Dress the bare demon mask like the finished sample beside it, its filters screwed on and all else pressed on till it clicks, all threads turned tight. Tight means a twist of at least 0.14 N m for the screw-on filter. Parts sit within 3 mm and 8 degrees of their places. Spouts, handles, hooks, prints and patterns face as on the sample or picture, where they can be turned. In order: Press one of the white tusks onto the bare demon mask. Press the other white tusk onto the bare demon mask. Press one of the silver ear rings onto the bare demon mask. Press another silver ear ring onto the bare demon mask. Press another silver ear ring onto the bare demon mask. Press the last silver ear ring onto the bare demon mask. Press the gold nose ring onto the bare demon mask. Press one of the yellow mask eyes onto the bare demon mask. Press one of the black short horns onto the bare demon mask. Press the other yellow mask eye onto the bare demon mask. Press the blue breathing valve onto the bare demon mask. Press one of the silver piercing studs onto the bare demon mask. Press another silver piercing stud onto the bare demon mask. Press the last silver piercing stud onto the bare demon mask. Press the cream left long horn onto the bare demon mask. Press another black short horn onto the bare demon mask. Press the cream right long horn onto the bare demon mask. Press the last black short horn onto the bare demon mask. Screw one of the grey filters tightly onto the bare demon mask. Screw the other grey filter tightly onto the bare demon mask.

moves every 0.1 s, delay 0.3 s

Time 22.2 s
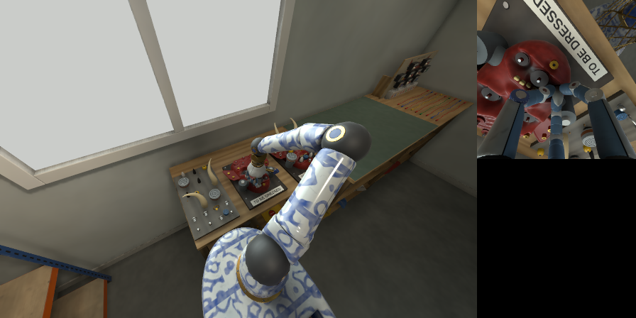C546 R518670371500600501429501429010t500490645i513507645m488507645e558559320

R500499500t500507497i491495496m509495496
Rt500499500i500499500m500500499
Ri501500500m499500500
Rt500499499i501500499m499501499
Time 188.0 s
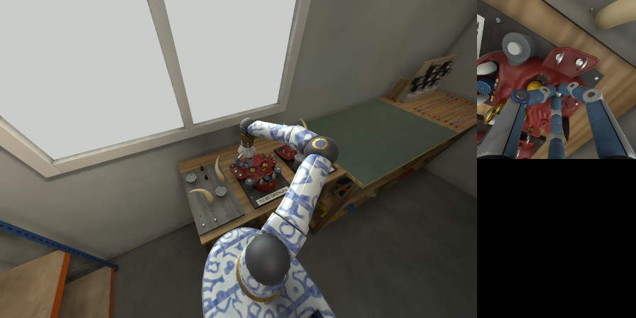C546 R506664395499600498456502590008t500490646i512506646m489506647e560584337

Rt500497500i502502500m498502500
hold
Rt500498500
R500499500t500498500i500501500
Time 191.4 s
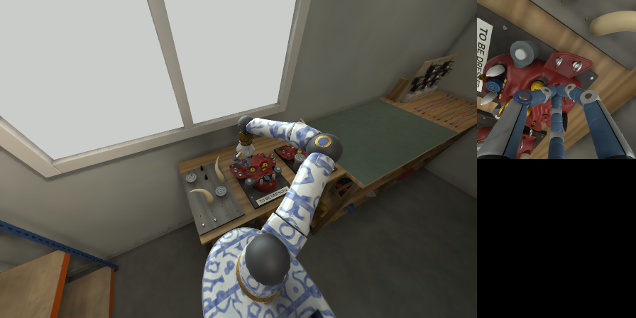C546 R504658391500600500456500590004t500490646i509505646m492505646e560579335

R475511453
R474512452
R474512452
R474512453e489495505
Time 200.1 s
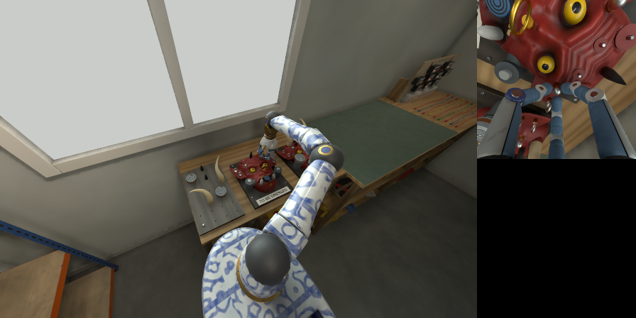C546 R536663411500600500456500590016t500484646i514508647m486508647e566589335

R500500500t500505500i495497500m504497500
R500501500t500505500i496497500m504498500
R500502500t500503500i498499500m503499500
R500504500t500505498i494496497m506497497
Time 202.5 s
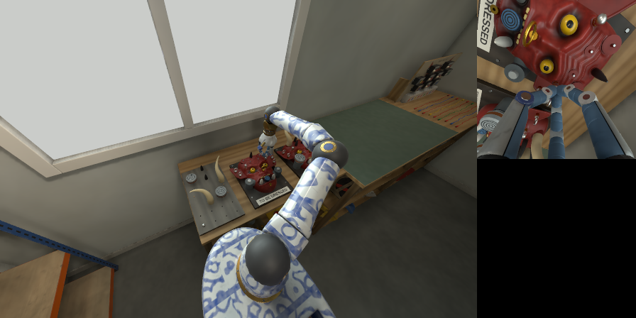C546 R531654406500600500456500590004t500490646i508505646m492505646e566581331

R462507457e500489492
R462508457
R462509456
R462508457
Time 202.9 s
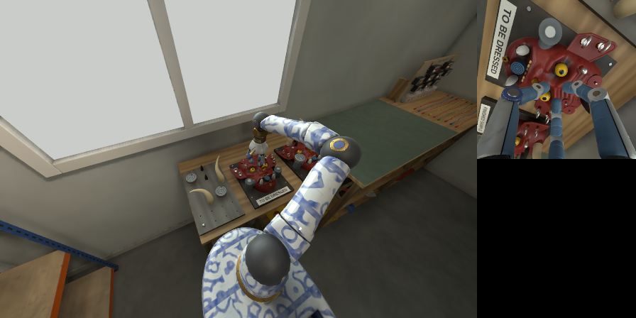C546 R516655388501600501456500590025t500479647i518510647m482510647e566573326

R461508457
R461508457e486492505
R461508457e484493507
R461508456e480492509
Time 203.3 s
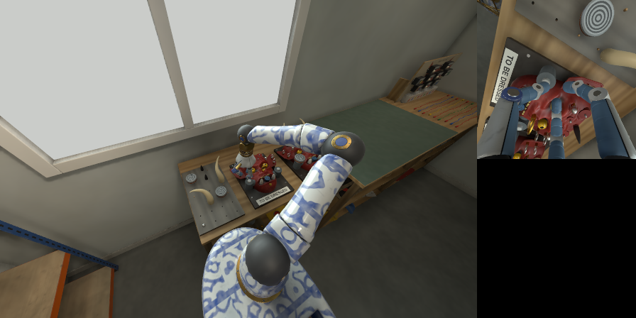C546 R501659370501600500456500590026t500479647i518510647m482510647e562568325

R462508457e475491511
R462509457e471492513
R461509456e466493514
R461509457e462494515
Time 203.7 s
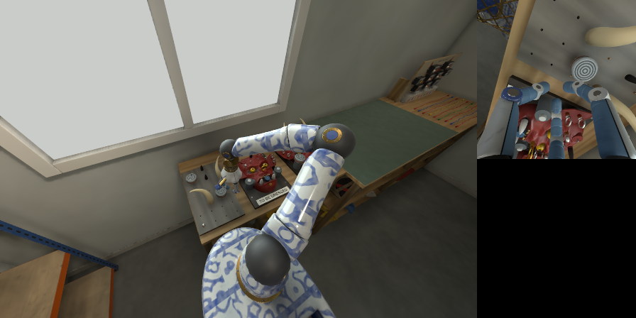C546 R485662351501600500456500590026t500479647i518510647m482510647e553564329

R462511457e457496516
R463514459e453499516
R469517466
R477519474
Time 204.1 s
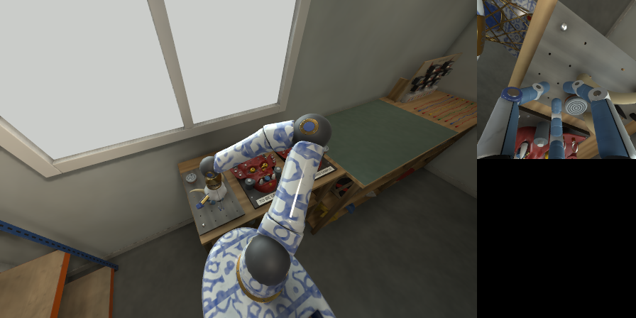C546 R469666333501600500456500590026t500479647i518510647m482510647e536561335

R487517484
R493513492
R498507498500499501500
hold
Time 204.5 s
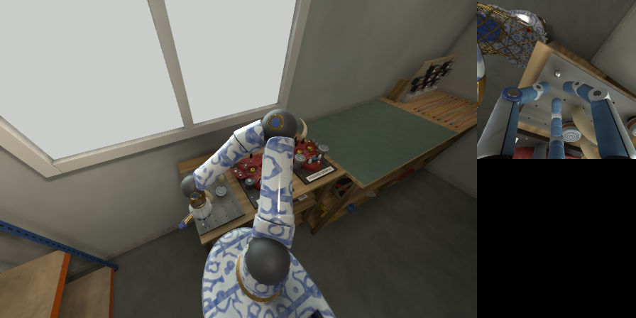C546 R458673320501600500456500590026t500479647i518510647m482510647e519563340

R500500500500500501500
hold
hold
R501504501
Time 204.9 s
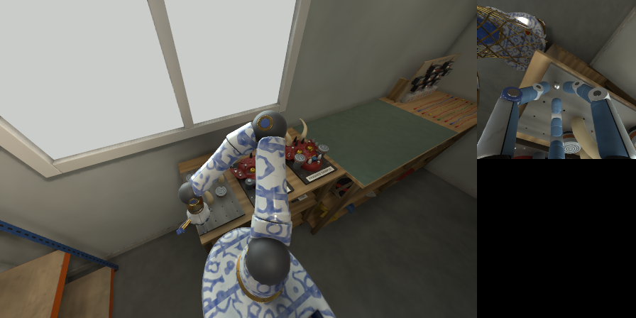C546 R457676319501600500456500590026t500479647i518510647m482510647e518564340

R501509501
R501511501
R500511501t500503500i497499500m502499500
R500508500t500505500i496497500m504497500
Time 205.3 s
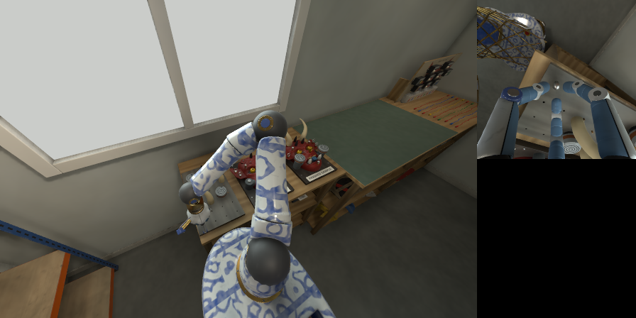C546 R457677319500600500456500590026t500479647i518510647m482510647e517565341

R500505500t500505500i496497500
Rt500505500i495497500m505497500
Rt500505500i495498500m505498500
R500500500t500505500i495498500m505498500
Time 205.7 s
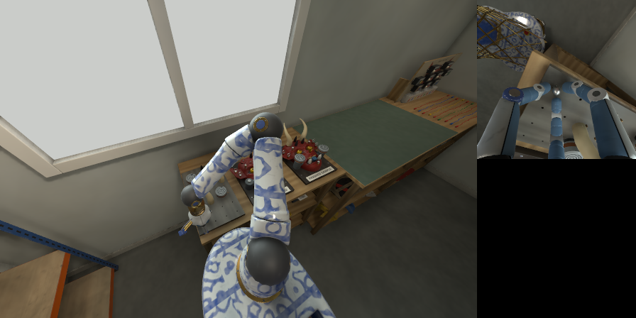C546 R457681319500600500456500590020t500482647i515509647m484509647e516567343

Rt500500499i499500500m505497500
Rt500502499i496498498m503498499
Rt500507497i491494495m507496495
Rt500510496i488493493m510495493
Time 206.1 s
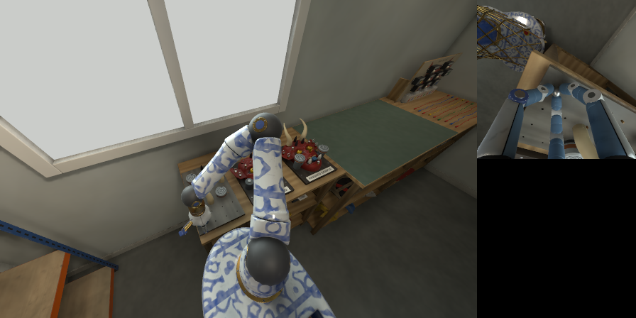C546 R457682319500600500456500590012t500486647i512507647m488507647e515567343

Rt500509496
R500498500m509495495
R500492500i490494494
R502486501
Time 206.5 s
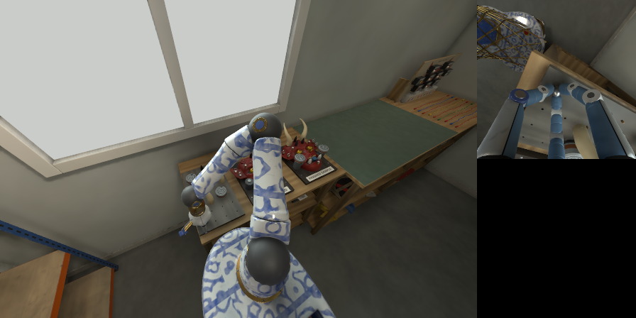C546 R457682319500600500456500590009t500487647i511507647m490506646e515567343

R508484504
R516484510
R529486518
R540487524
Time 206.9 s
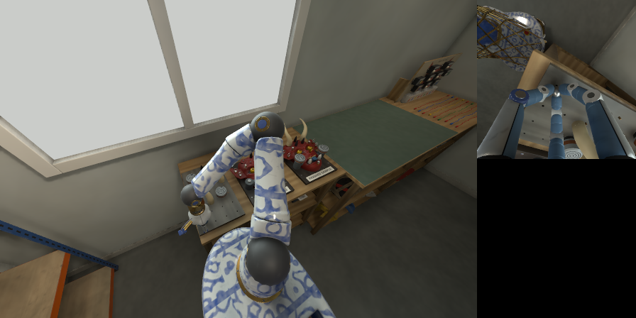C546 R458678319500600500456500590009t500487647i511507647m490506646e519564340

R546489527i489493494m510494495e555496479
R548491529t500509496i488492493m511493494e554500477
R548493529t500510495i487491492m512493493e549502475
R548493529t500511494i486491491m513493492e544503473
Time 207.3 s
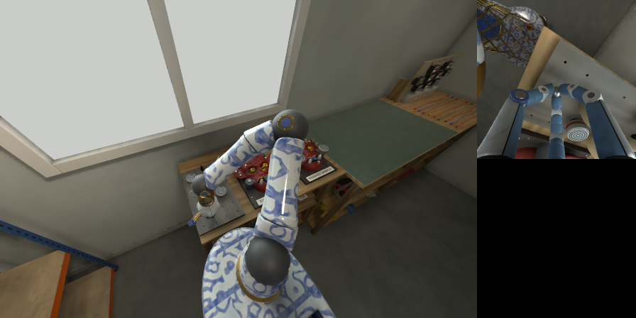C546 R471672327499600500456500590009t500487647i511507647m490506646e539560333

R548492529e539504471
R548492529e535505471
R547492529e530507474
R547492529e526508477
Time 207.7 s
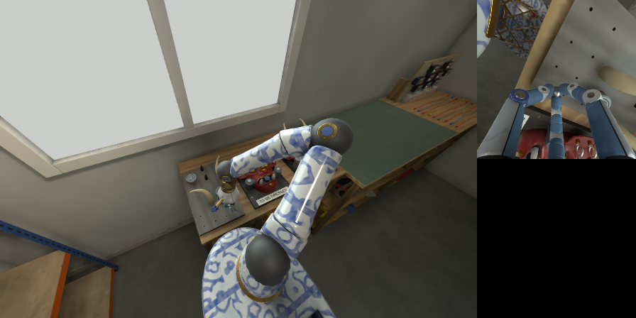C546 R491669340499600499456500590009t500488646i511506647m490506646e560562321

R547492529e522508479
R547492529501500498500e519508482
R546493528e516509486
R545494527
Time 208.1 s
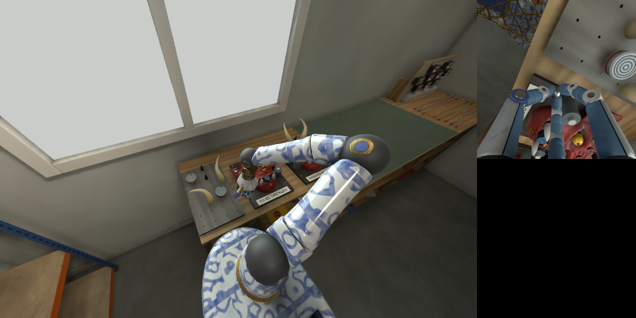C546 R511665352499600499456500590009t500488646i511506647m490506646e572565310

R539497524
R531500520
R521503514
R512504508t500509496i488493493m510493494
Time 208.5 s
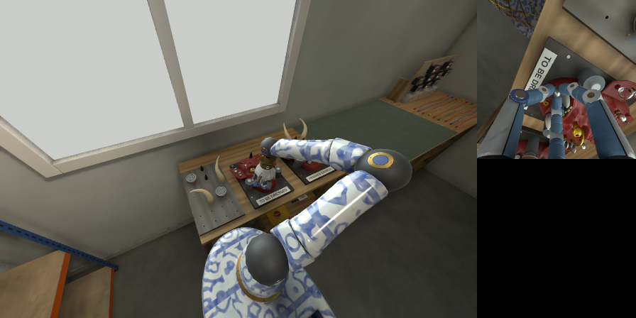C546 R530663364499600500456500590009t500488646i511506647m490506646e578569305

R505503504t500508496i489494494m509494494
Rt500507497i490494495m509495495
hold
hold
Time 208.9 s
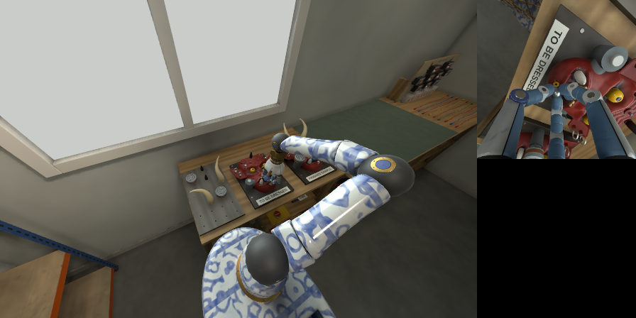C546 R538664369500600500456500590009t500488646i511506647m490506646e580571305

R499502499
R499505499
R499505499
R499505500
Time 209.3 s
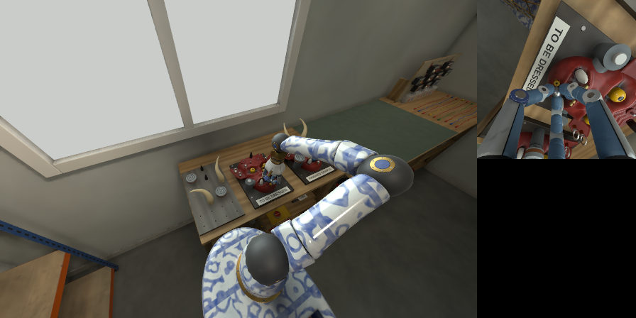C546 R538664369500600500456500590009t500487647i511507647m490506646e580571305

R499505500
R500505500
R500504500
R500503500
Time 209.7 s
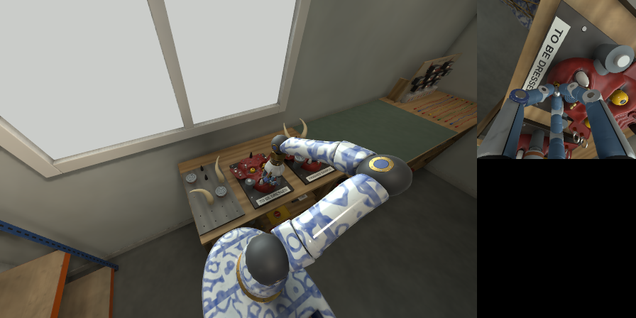C546 R538666369500600500456500590009t500487647i511507647m490506646e580572306

R500502500
hold
hold
hold
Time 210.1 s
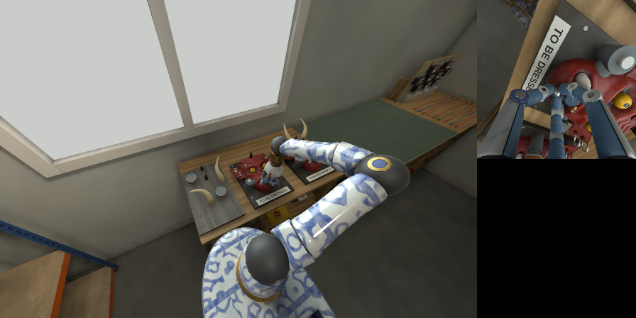C546 R538668369500600500456500590009t500487647i511507647m490506646e580573307

Rt500504498i495496497m504497498
Rt500501500i499500500m501500500
Rt500499500i501501500m499500500
Rt500498500i501501500m499501500
Rt500498499i502501499m498501499
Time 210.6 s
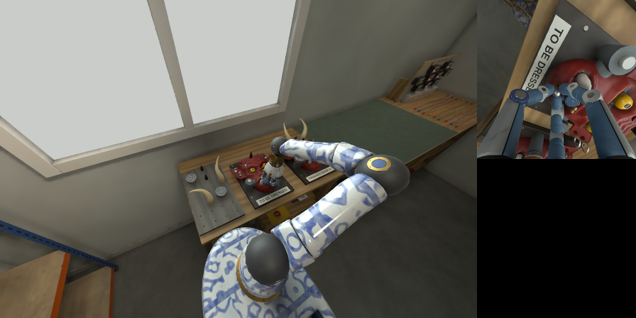C546 R538668369500600500456500590010t500487647i511507647m489506647e580573307

Rt500497500i502501500
Rt500498500i502501500m498501500
hold
R500498500
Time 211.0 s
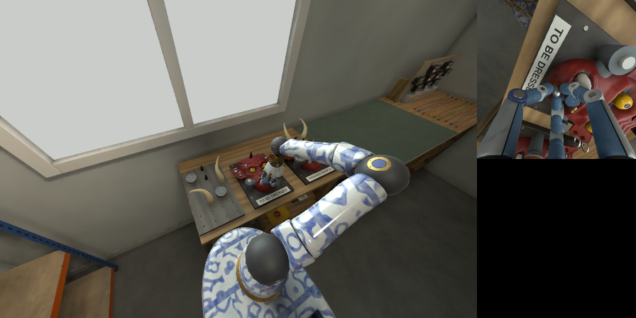C546 R538668369500600500456500590014t500485647i513508647m488507647e580573307

R500495500
R500492500t500505500i495497500m504498500
R500489500
R500491500t500505500i495497500m504498500
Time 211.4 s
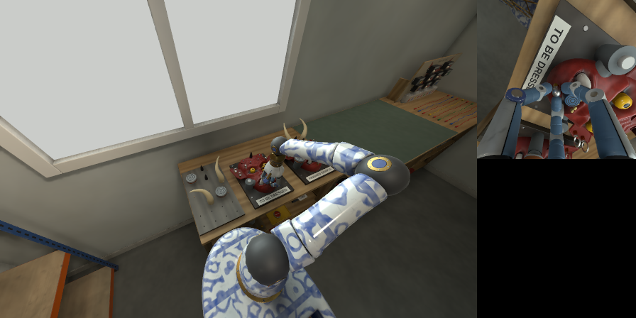C546 R538667369500600500456500590017t500483647i515509647m486508646e580573306

R501495500t500505500i495496499m504497500
R500498500t500505500i495497499m504497500
R500499500t500505500i495497500m505497500
R500501500t500505500i496498500m505497500
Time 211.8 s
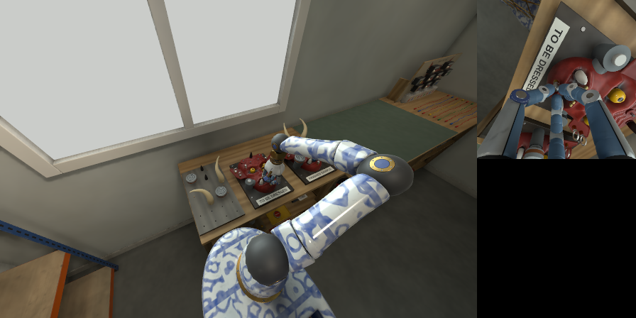C546 R538664369500600500456500590008t500488647i510506647m490506647e579571306

R500502500t500507496i491495495m509495495
R500504500t500506497i494496496m507496496
R500506500i493496496
R500506500i494496497
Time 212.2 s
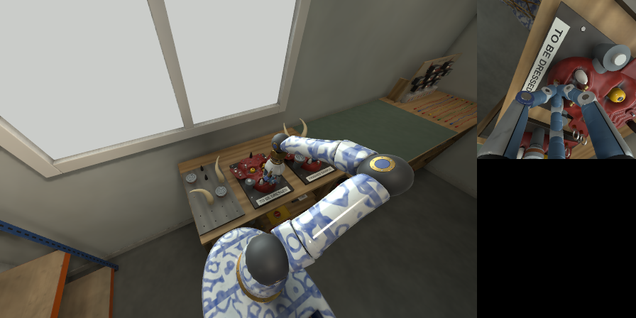C546 R538664369500600500456500590000t500493648i506504648m493504648e579571305

R500508500t500508497i491494495m509495495
R500509500
R501510500e503508503
R501511500
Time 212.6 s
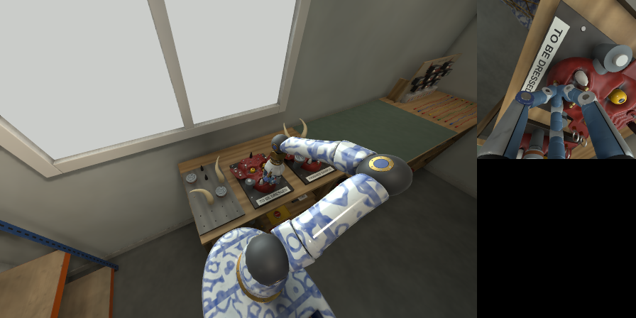C546 R538665369500600501456499590000t500493647i506504647m493503647e580572306

hold
hold
R501508500
R501504499
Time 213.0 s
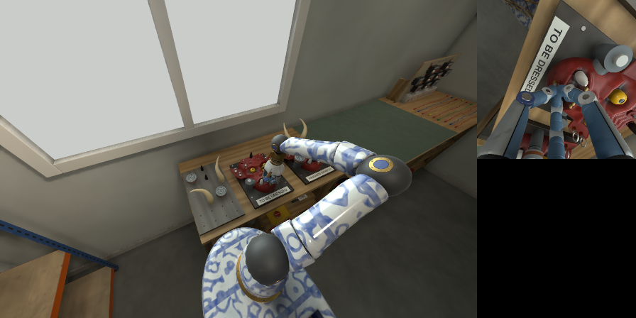C546 R538665370500600501455499590000t500493647i506504647m493503647e580572307

R501495499
R499484500499499500500i491494495
R491472502499497500500t500499498i498499497m502499497
R482467504500494500500t500485499i512506499m489506499
R469470508500492500500t500476500i520511500m480511500
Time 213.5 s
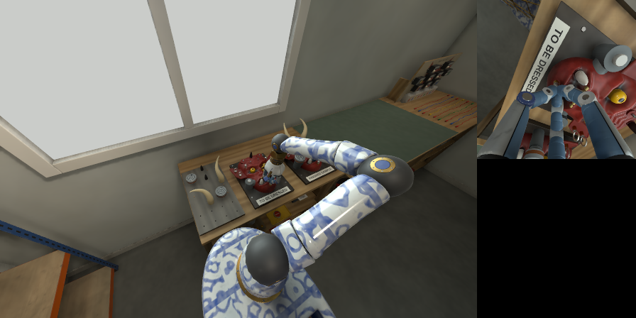C546 R537662369500600500455500589000t500494647i506504647m494504647e579571305

R458477510500490500500t500478500i520511500m480511500
R451485511500489500500e480498529
R449490512500488500500i506504500m494504500e479502533
R449495512500488500500
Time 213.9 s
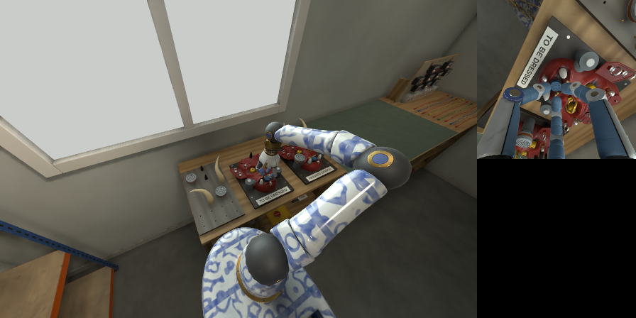C546 R528651371500600500447500585028t500476647i518511646m482510647e575567307

R448498512500487501500
R448499512500487501500
R449499512500488501500
R449500512500489500500
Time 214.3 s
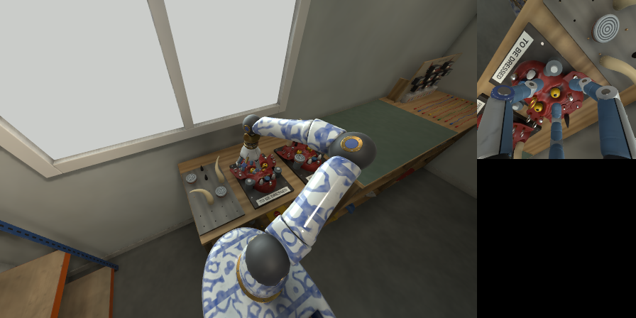C546 R504648376500600500431500572048t500468646i527516646m473516647e563567324

R451501511501490500500
R459503509501492501500
R468504507501494501500
R479506505500496500500
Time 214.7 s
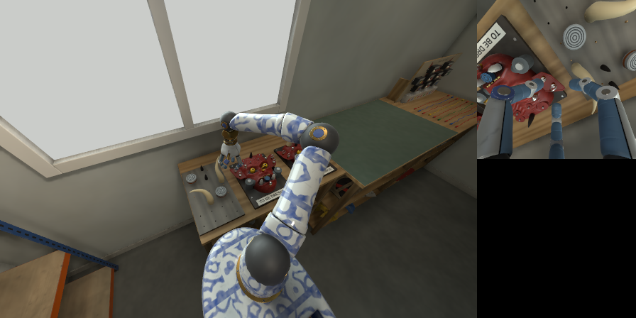C546 R485647381501600499421501561048t500468646i527516646m473516647e552569334

R488507502500498500500
R495504501
hold
hold
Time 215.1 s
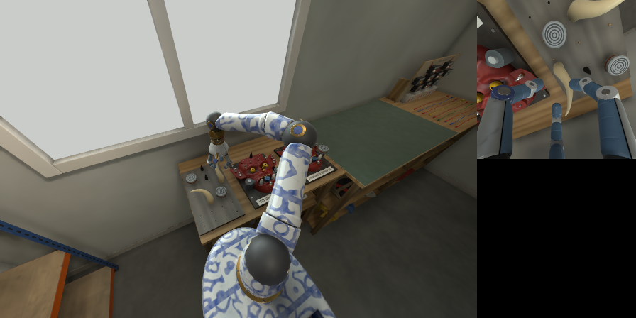C546 R473650383501600499416501555048t500468646i527516646m473516647e541572341

hold
R500509500e502507503
R499519500500499500500
R499528500
R500533500
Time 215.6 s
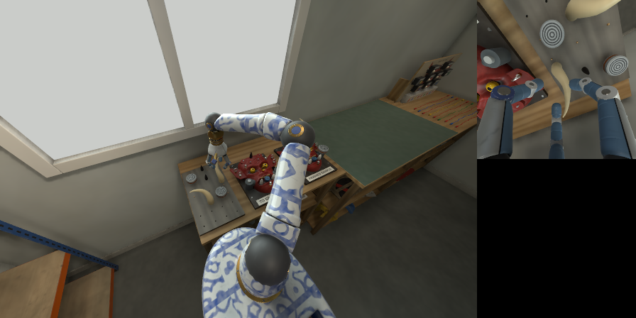C546 R472650384500600500416500555048t500468646i527516646m473516647e540574343

R500536499
R500536500
R500533500
R500528500t500502500i498498500m502499500
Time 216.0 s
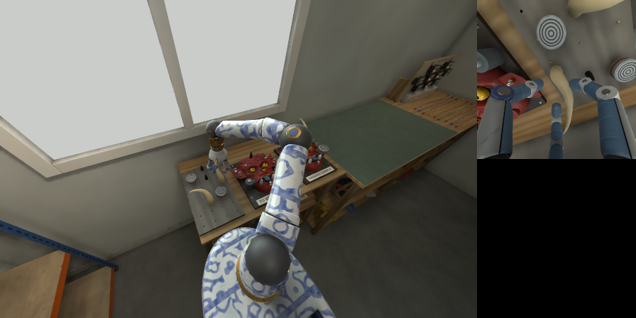C546 R472663384500600500416501554048t500468646i527516646m473516647e540580346

R500520500t500505500i496497500m504497500
R500513500
Rt500504500i496498500m504497500
R500501500t500504500i496498500m504498500
